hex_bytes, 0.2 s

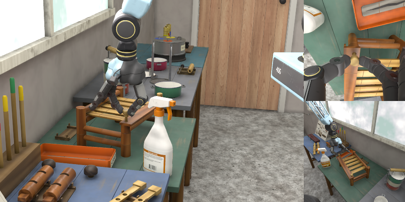R -70 487 1423, -1 98 18, -92 -8 39, 13, tips 0 -19 175, 30 103 173, 0 18 177, -30 103 173. Camera 654, 1 31 95, 100 -3 0

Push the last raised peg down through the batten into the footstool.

7B88177F686E91C805FFF800800800800800800800800800800800800
